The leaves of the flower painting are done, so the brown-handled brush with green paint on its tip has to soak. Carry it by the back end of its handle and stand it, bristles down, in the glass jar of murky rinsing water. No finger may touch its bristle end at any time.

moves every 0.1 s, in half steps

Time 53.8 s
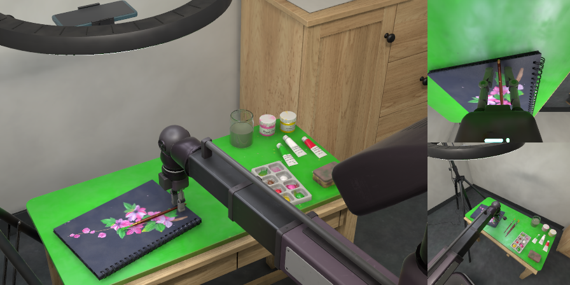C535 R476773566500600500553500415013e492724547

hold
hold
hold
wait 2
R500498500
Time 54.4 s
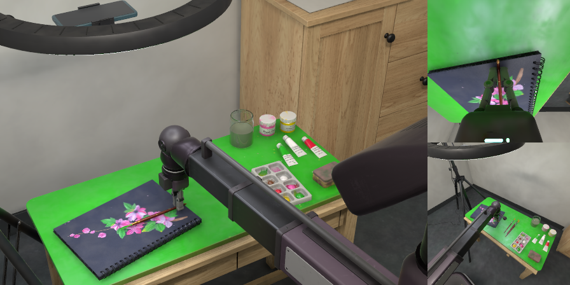C535 R476773566500600500553500415005e492724547

R500492500e500490500
R500478500e500478500
R500462500e500464500
R500450500e500456500
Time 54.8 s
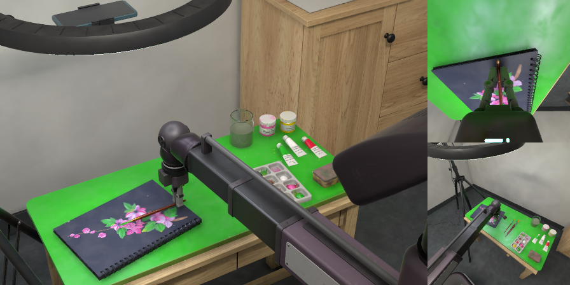C535 R476769566500600500553500415005e492720547

R500442500e500454500
R500442500e500456500
R500442500e500456500
R500442500e500456500
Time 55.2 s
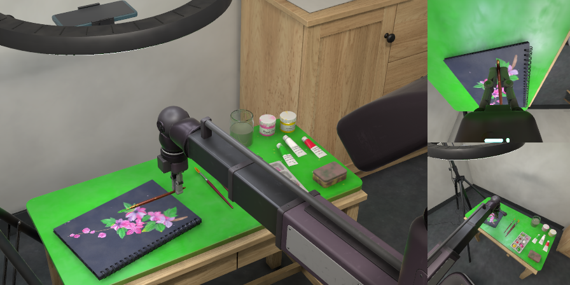C535 R476759566500600500553500415005e492710547

R500444500e500456500
R500444500e500456500
R500444500e500456500
R500446500e500456500
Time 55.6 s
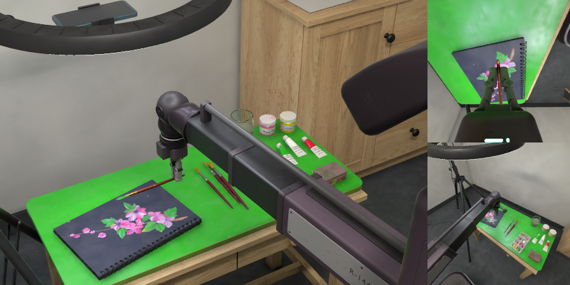C535 R476749566500600500553500415005e492700547

R500454500e500456500
R500470500e500470500
hold
hold
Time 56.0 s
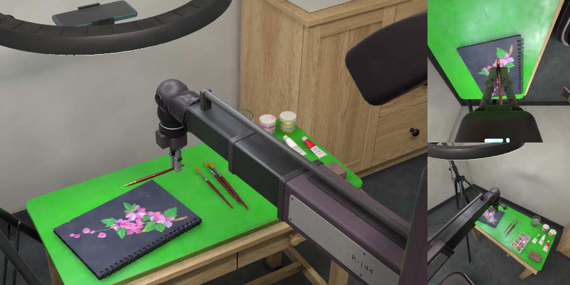C535 R476742566500600500553500415005e492694547

hold
hold
R507500512502500496500
R515498526506500490500
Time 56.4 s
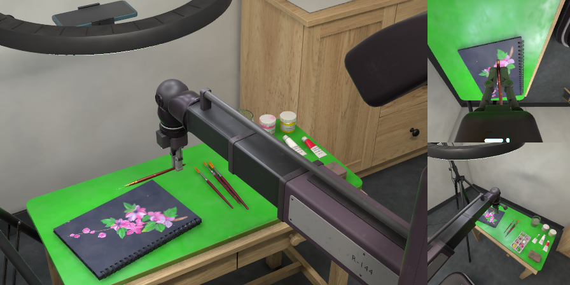C535 R477742568502600501553500415005e492694547

R530498547511500482500
R540494565516500477500
R546490575518500471500
R548486579520500470500
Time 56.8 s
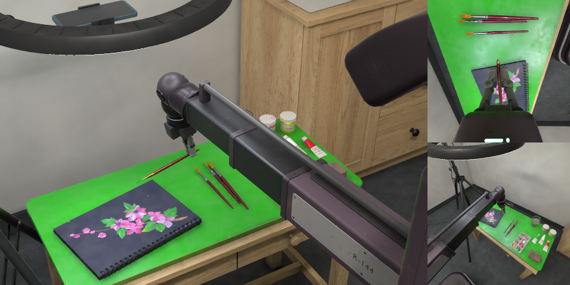C535 R486741582520597512553500415005e491694555

R550482582520500470500
R552478581520500470500
R549474580519500468500
R549470580519500468500
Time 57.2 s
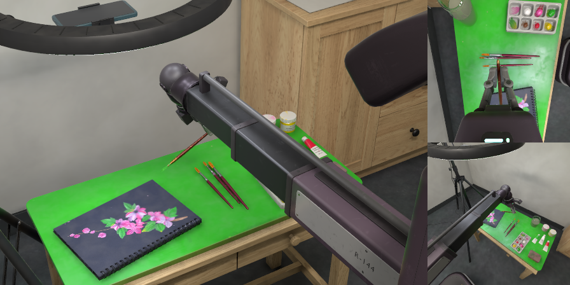C535 R497737599541588524552499415005e491694565

R550466582521500469500
R551462579521500469500
R549460580520498470500
R549458580519498468500
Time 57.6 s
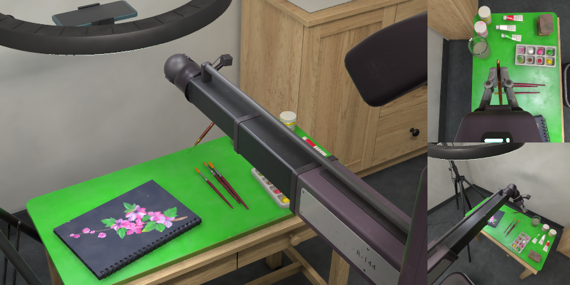C535 R508729617558573536553500415005e493694576

R549454580519500468500
R548450579521500469500
R549448580521500469500
R548448579520500470500
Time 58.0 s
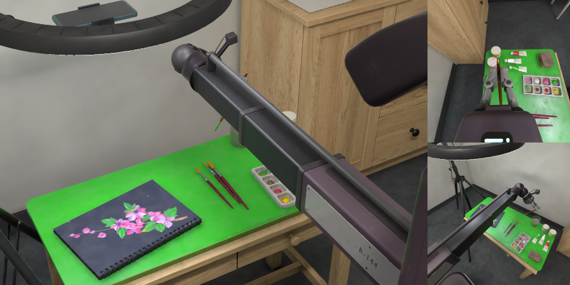C535 R519719634573552545552500415005e495694589

R541452571516500472500
R538456561514500476500
R527466542512498484500
R515478526508498491500
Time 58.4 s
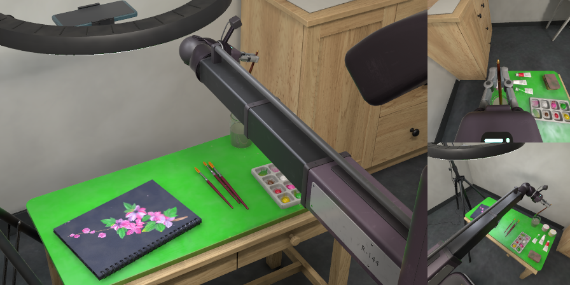C535 R526711645579536549553500415005e499694599

R507490512504500495500
hold
R500500500
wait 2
R500508500e499510498
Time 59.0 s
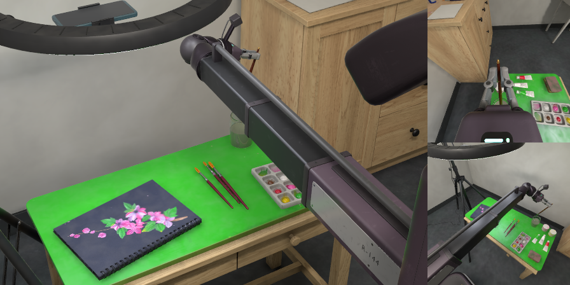C535 R526710646580535549553500415005e499693600

R500522500e499524498
R500538500e500536500
R500550500e502544499
R500556500e503546501
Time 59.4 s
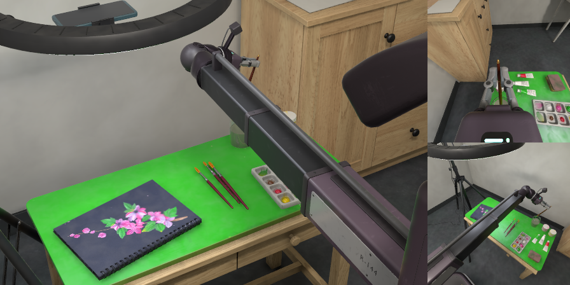C535 R526717646580535549553500415005e499700600

R500554500e502544499
R500552500e502544499
R500550500e500544500
R500550500e500544500
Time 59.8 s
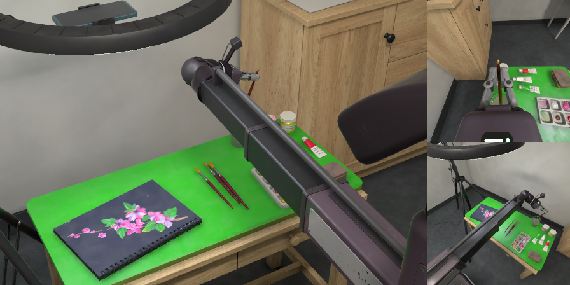C535 R526728646579536549553500415005e499710600

R500550500e500544500
R500546500e500544500
R500534500e499542498
R500518500e499524498
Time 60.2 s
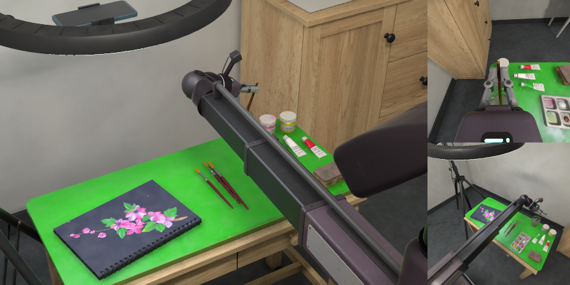C535 R526737646580535549553500415005e499720600

hold
hold
R500498500
hold
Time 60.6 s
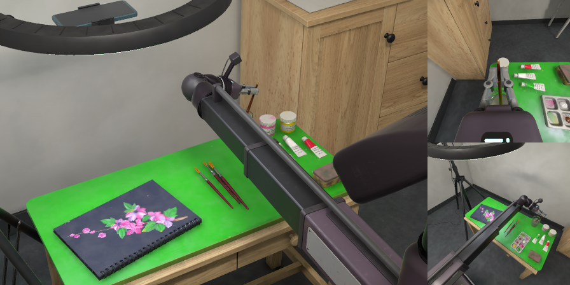C535 R526738646580535549553500415005e499721600

hold
R500500500
R500502500
R500504500
R500506500
R500508500
R500508500
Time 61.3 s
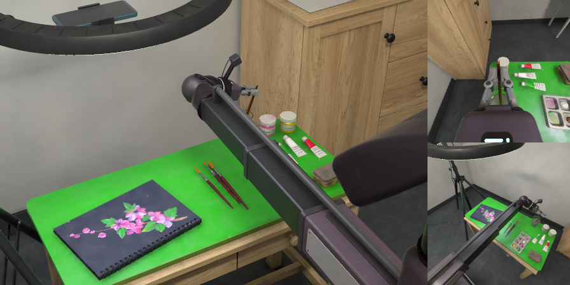C535 R526739646580535549553500415005e499722600

R500508500
R500506500
R500500500
hold
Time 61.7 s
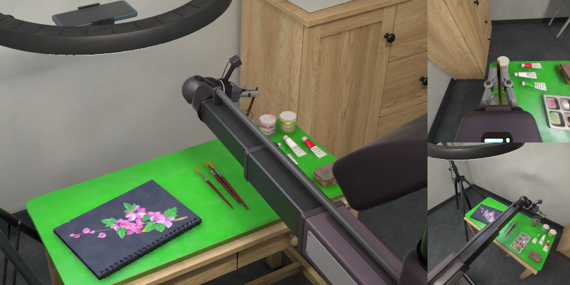C535 R526740646580535549553500415005e499723600

hold
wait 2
R500500500500500500522
hold
hold
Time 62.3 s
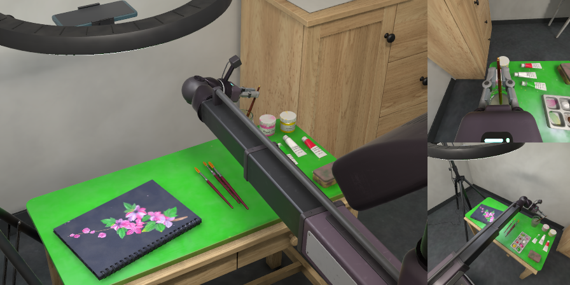C535 R526740646580534549553500415014e499723600

hold
R500498500500500500523
R494498497
R485500490500500500538
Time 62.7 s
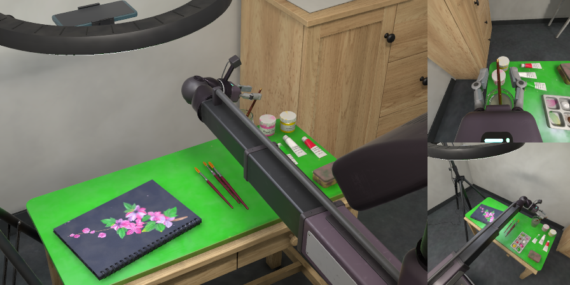C535 R526740646580534549553500415043e499723600

R465500479
R445500465
R426500453
R420500449
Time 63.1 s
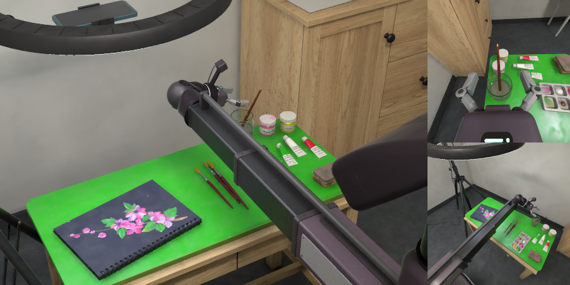C535 R515740639580534550553500415070e489723594

R428500456
R449500467
R473500481
R489500493
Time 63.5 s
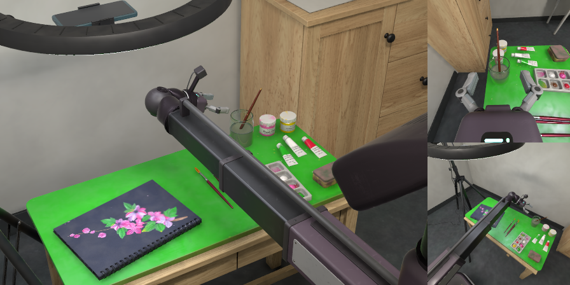C535 R503740632580534550553500415070e479723587

hold
hold
hold
hold
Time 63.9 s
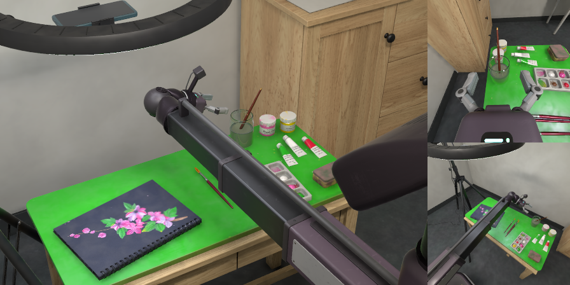C535 R503740632580534549553500415070e478723587

hold
hold
hold
hold
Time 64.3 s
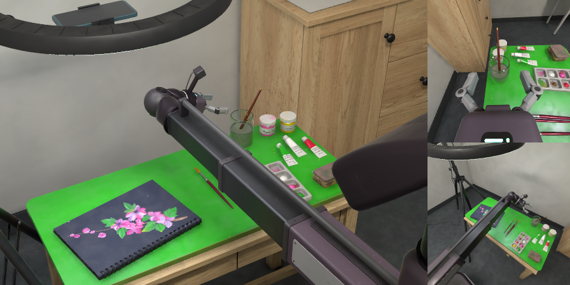C535 R503740632580534549553500415070e478723587

done
